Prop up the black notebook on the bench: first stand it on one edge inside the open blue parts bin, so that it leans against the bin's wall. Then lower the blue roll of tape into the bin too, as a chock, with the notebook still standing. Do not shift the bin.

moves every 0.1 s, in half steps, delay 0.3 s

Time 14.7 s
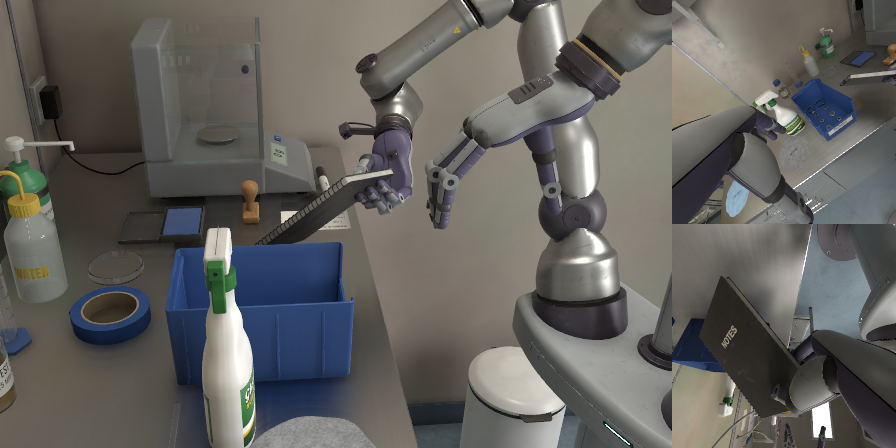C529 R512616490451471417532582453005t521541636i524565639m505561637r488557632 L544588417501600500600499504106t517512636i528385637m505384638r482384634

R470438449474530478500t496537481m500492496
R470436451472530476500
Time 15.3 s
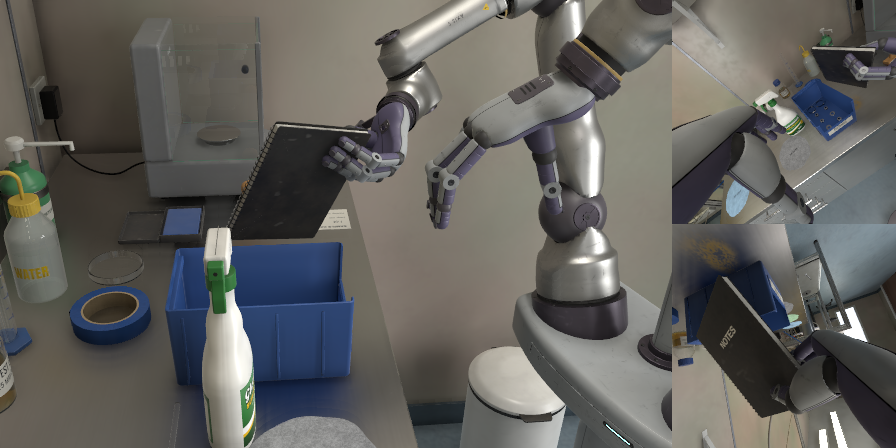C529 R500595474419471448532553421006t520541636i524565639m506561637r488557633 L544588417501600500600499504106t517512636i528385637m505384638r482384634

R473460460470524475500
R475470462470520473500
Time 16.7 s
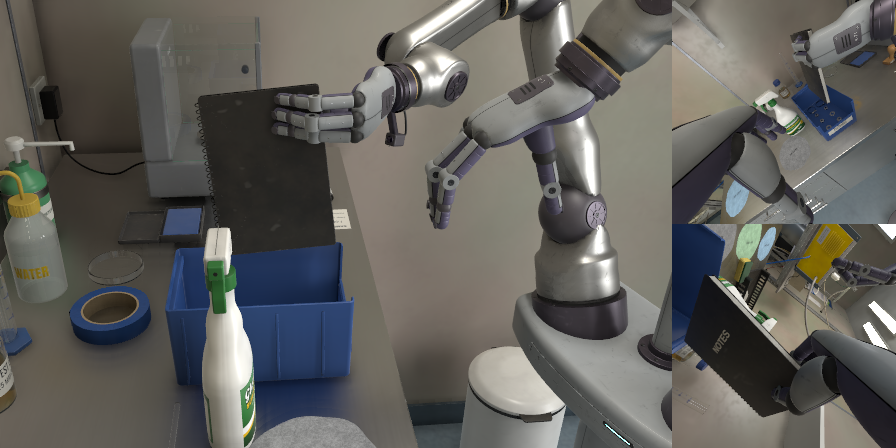C529 R487581458400501491509498400006t518539637i523563639m506561637r488559634 L544588417500600500600500504106t517512636i528385637m506384638r482384634

R509538509509492511500
R511554513511490515500t494537481m500492496r501491496
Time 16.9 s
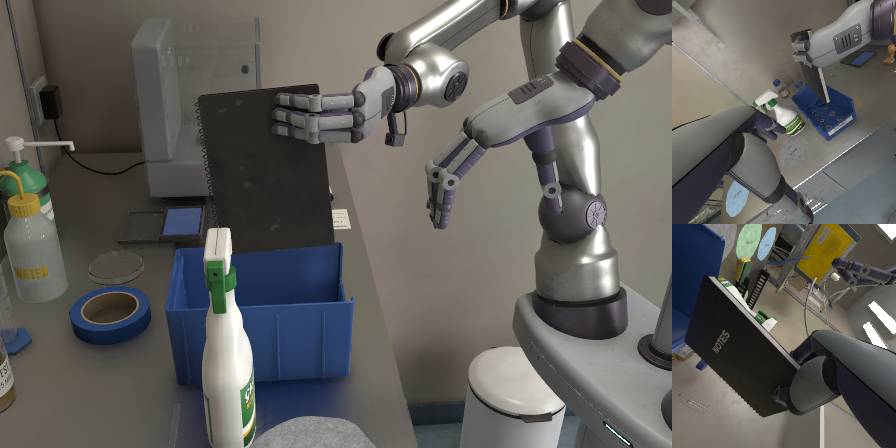C529 R487581458400500491509498400006t518539637i523563639m505561637r488558634 L544588417500600500600500504106t517512636i528385637m506384638r482384634

R509568513511492513500
R507572513507494509500
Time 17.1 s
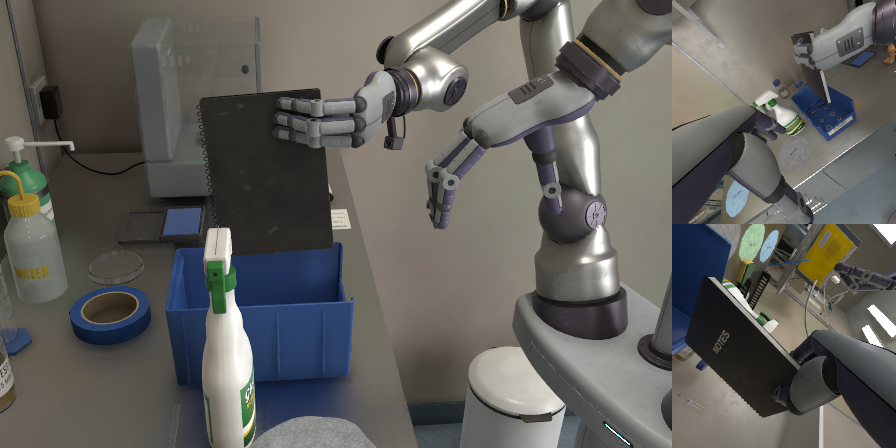C529 R488584459401498489511501401006t518539637i523563639m505561637r488559634 L544588417500600500600500504106t517512636i528385637m506384638r482384634

R507574513
R505572512
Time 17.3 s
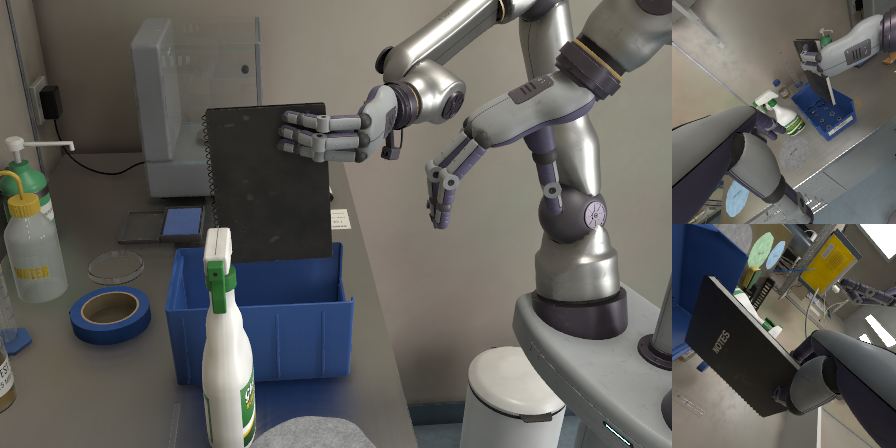C529 R489590460401493485515506401006t518539637i523563639m505561637r488558634 L544588417500600500600500504106t517512636i528385637m506384638r482384634

R507568511
R509560511498500500500
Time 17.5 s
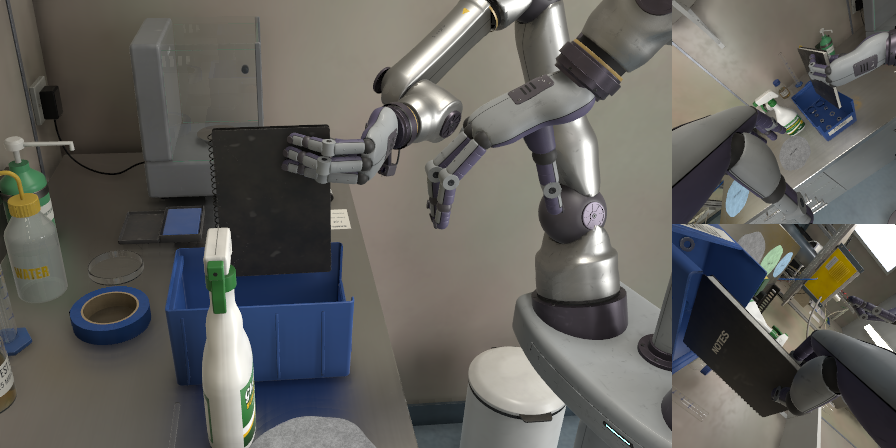C529 R490598462402491482517509402006t518539637i523563639m505561637r488559634 L544588417500600500600500504106t517512636i528385637m505384638r482384634

R509550509
R505538506
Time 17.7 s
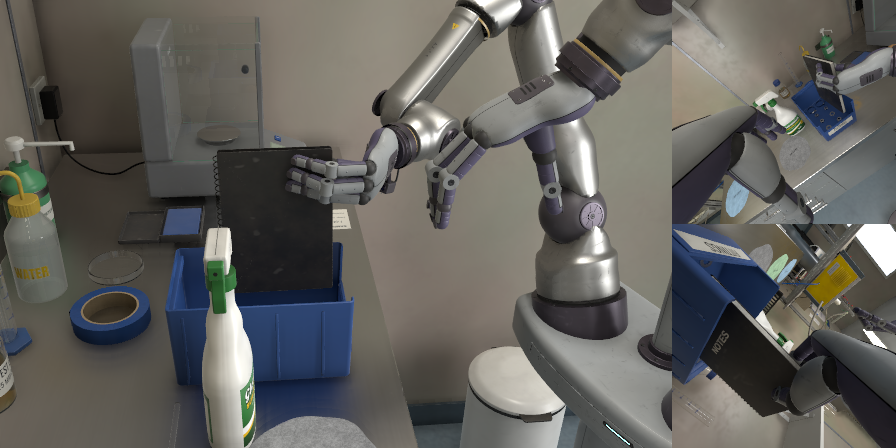C529 R490606463402491482517509402006t517539637i523563639m506561637r488559634 L544588417500600500600500504106t517512636i528385637m505384638r482384634

R504530504i498473487m500493497r501490495
R500524504498502500500
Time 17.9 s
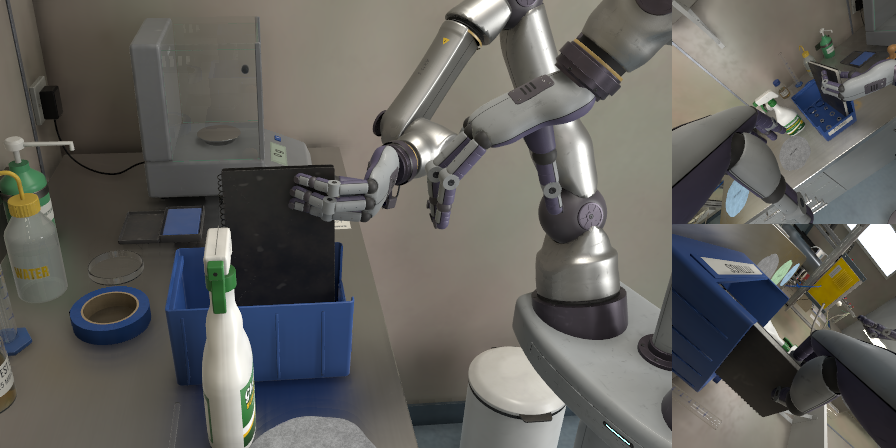C529 R492612464402491482517508402006t517539637i523563639m506561637r488559634 L544588417500600500600500504106t517512636i528385637m506384638r482384634

R500516504496502500500
R499508508496500500500
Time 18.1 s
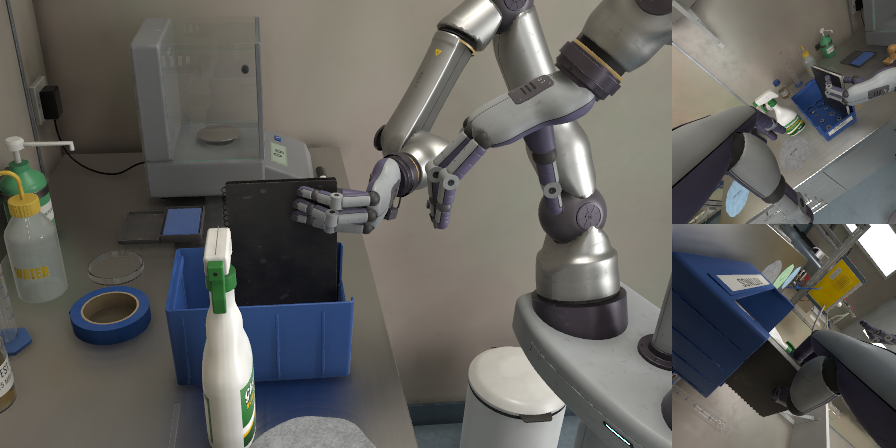C529 R492616465402491482517508402006t517539637i523562639m506561637r488559634 L544588417500600500600500504106t517512636i528385637m505384638r482384634

R499504508496500500500
R500504506496500500500
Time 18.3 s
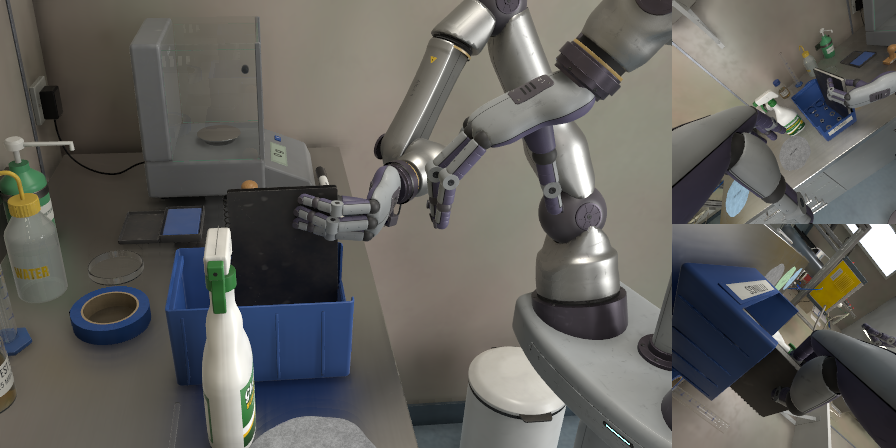C529 R492618465402491483516507402006t517539637i523563639m506561638r488559634 L544588417500600500600500504106t517512636i528385637m505384638r482384634

hold
hold
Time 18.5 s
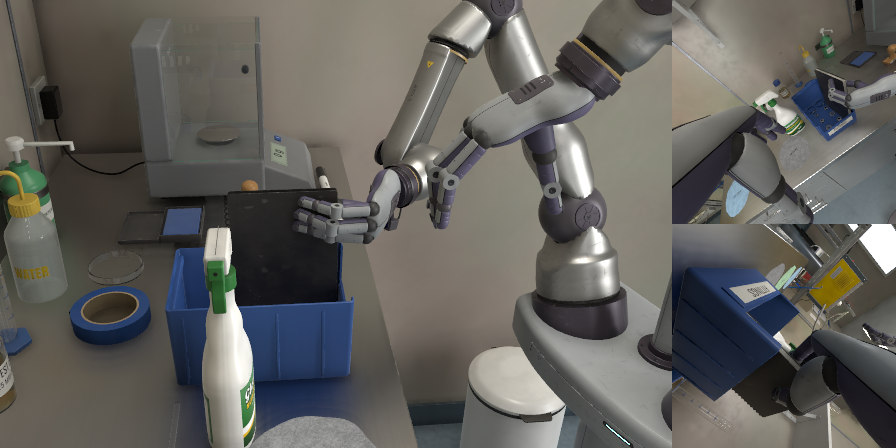C529 R492619466402490483516505401006t517539637i523563639m506561638r488558634 L544588417500600500600500504106t517512636i528385637m505384638r482384634

R500502500500500500500
hold
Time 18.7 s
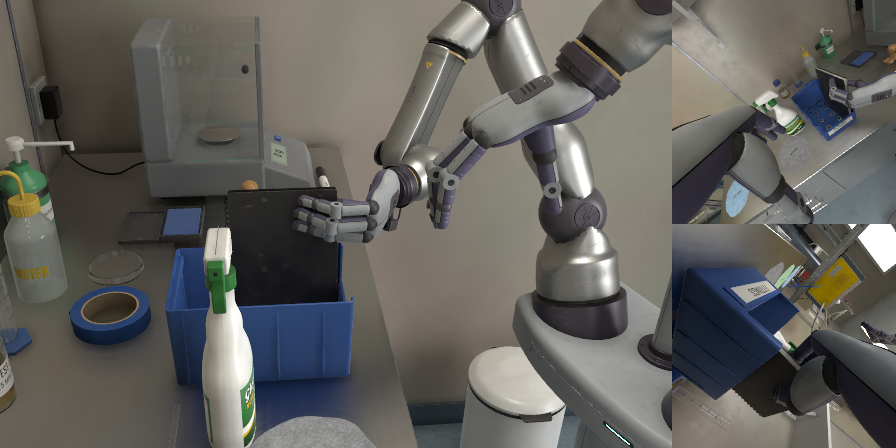C529 R492619467402490483516504401006t517539637i523563639m506561638r488558634 L544588417500600500600500504106t517512636i528385637m506384638r482384634

R500504500t498528488i498479491m500495497r501492496
R500502502t497510497i499493498m500498499r500497499
Rt500499500i500501500m500501500r500501500
Ri500501500m500502500r500502500
Rt500499500i500502500m500502500r500502500
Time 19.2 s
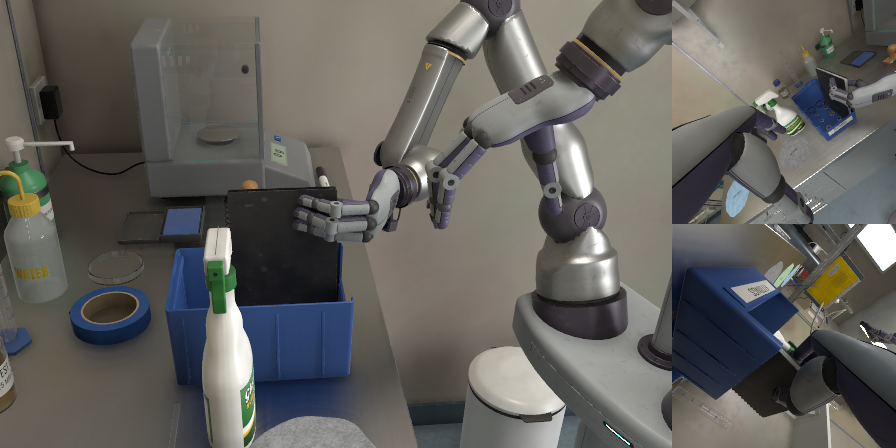C529 R492619467402490484516503401007t517538637i523563639m506561638r488558634 L544588417500600500600500504106t517512636i528385637m506384638r482384634

Rt500499500i500502500m500503500r500503500
Rt500496499i501506499m500505500r499507500
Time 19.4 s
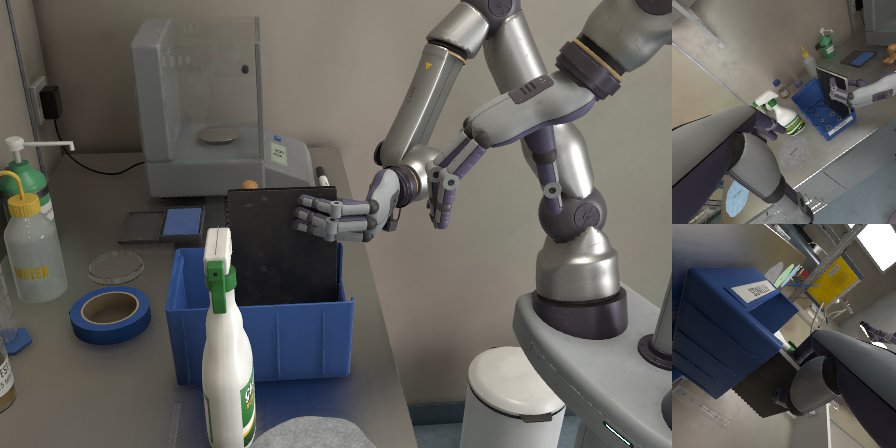C529 R492619467402490483516503401010t517536637i524564639m506563638r487560634 L544588417500600500600500504106t517512636i528385637m506384638r482384634

Rt499490499i501511498m500510500r499512500
Rt499487500i501513499m500514500r499516500
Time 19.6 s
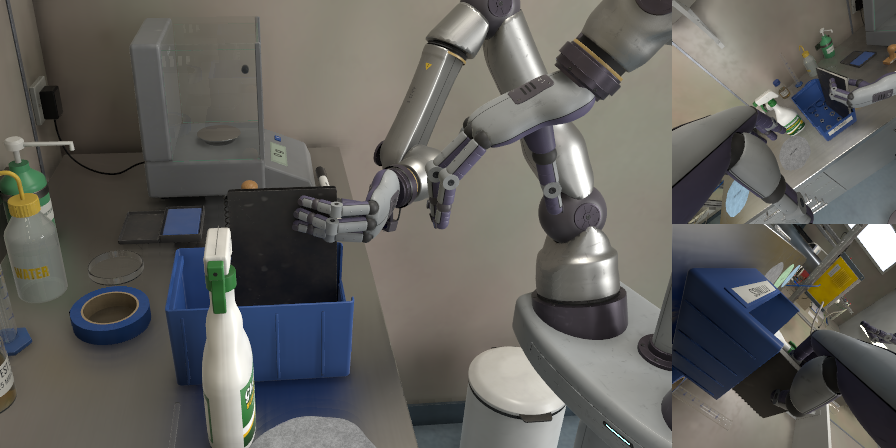C529 R492619467402490483516503401012t517536637i524565639m505564638r487561634 L544588417500600500600500504106t517512636i528385637m505384638r482384634

Rt500486500i501513499m500515500r499511500
R500498502t500492500i501508500r499511500
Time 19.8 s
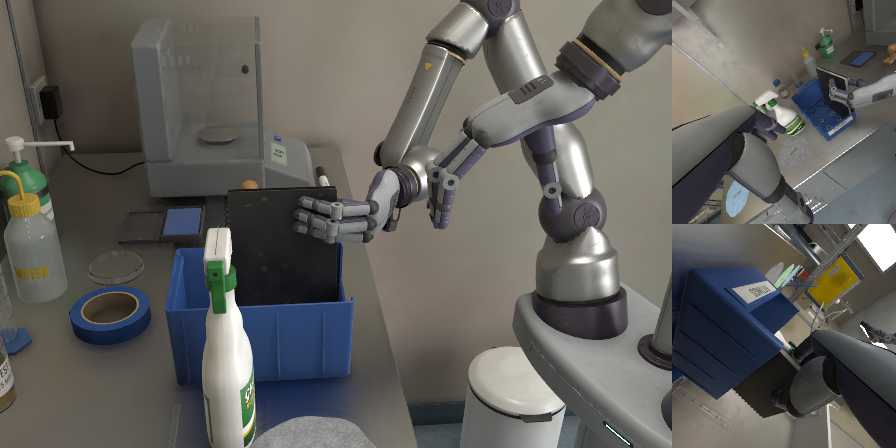C529 R492619467402490483516504401021t517532636i524571638m506569638r487568634 L544588417500600500600500504106t517512636i528385637m505384638r482384634

Rt500496500
R500500502
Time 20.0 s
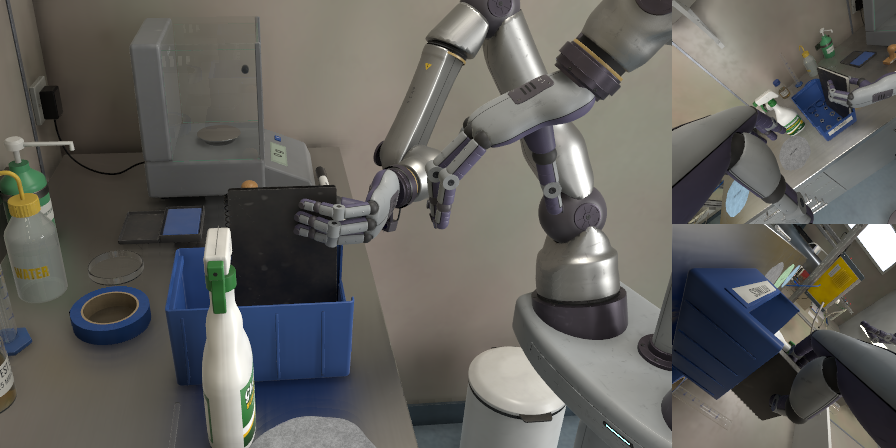C529 R492619467402490483516504401035t516525637i525578638m506576638r486576634 L544588417500600500600500504106t517512636i528385637m506384638r482384634

R500500504
R500500506
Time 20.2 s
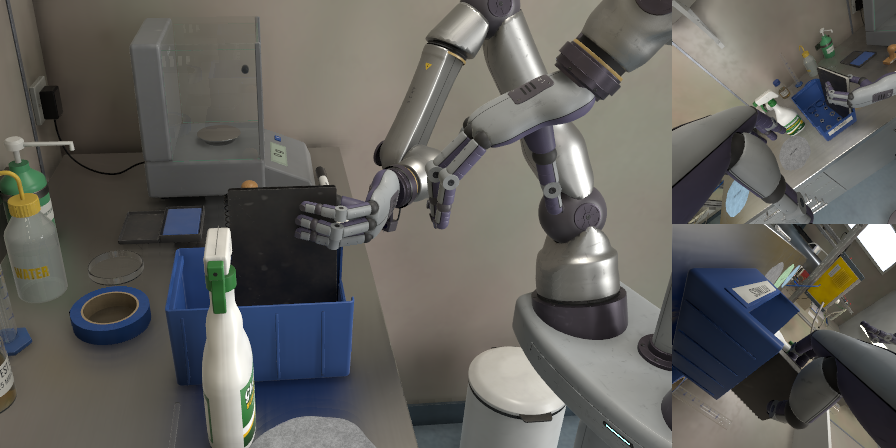C529 R492619467402490483516504401047t517520636i525583638m505583638r486581634 L544588417500600500600500504106t517512636i528385637m506384638r482384634

hold
R502498504
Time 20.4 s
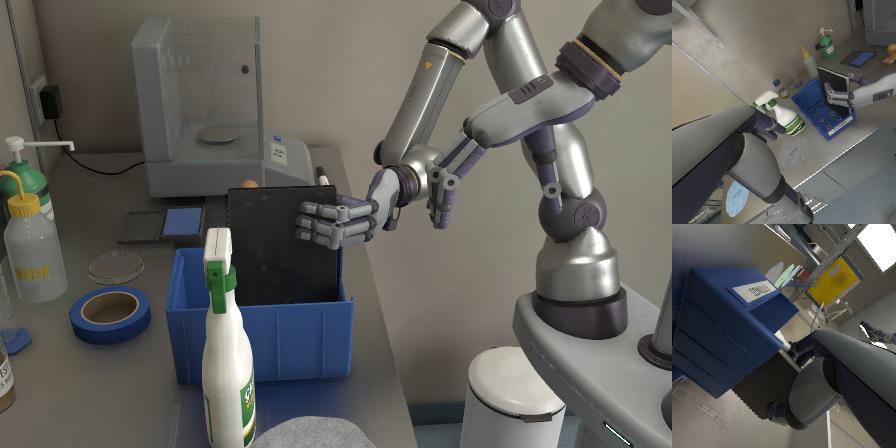C529 R492619467402490483516504401048t516519637i525583638m506584638r485584634 L544588417500600500600500504106t517512636i528385637m505384638r482384634

R505492506
R509484507
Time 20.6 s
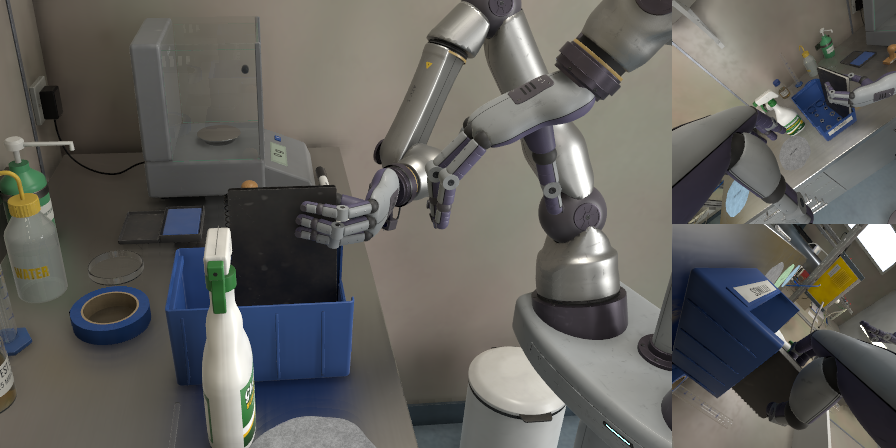C529 R492619468402490483516504401048t516519637i525583638m506584638r485584634 L544588417500600500600500504106t517512636i528385637m505384638r482384634

R517472507
R523456508
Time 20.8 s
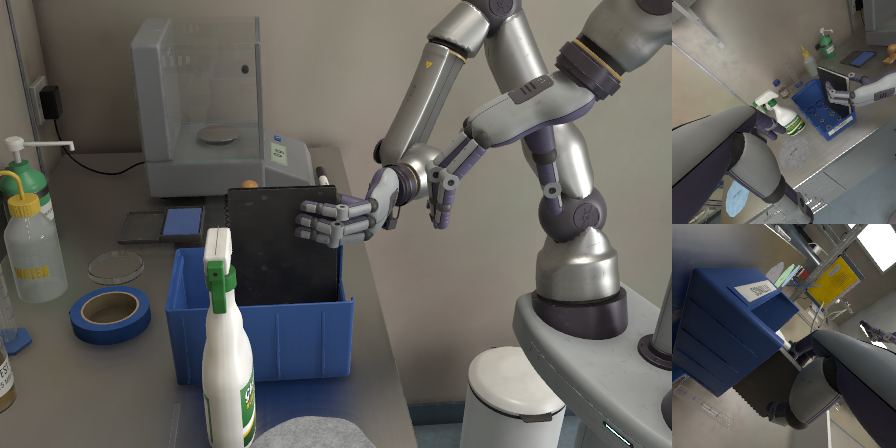C529 R492619468402490484516504401048t516519637i525583638m505584638r485584634 L544588417500600500600500504106t517512636i528385637m505384638r482384634

R523442510504498504500
R517432513509498509500
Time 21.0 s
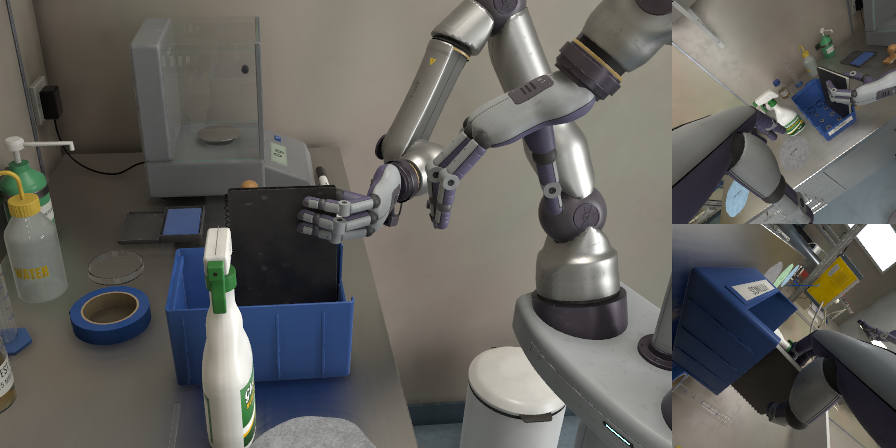C529 R493617469402490483516504401048t516519637i525583638m506584638r485584634 L544588417500600500600500504106t517512636i528385637m506384638r482384634

R503428514521496516500
R489428515530496525500
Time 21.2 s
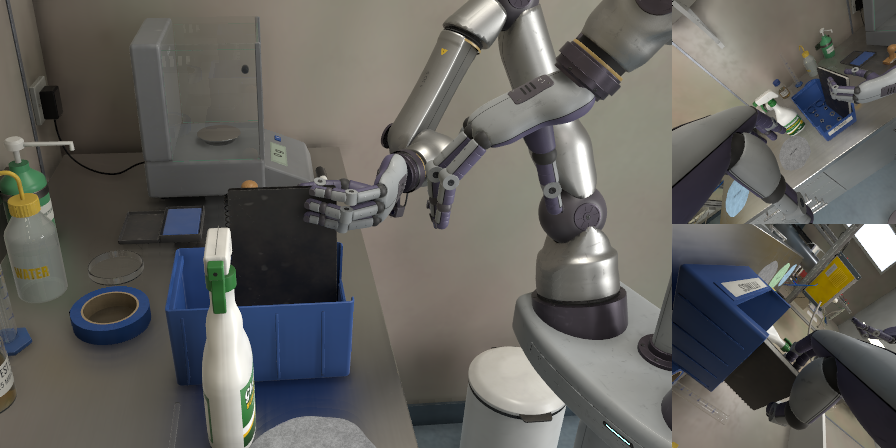C529 R496611470402490483516504401048t516519637i525583638m506584638r485584634 L544588417501600500600499504106t517512636i528385637m505384638r482384634

R472436518541494536500
R462446519549492542500
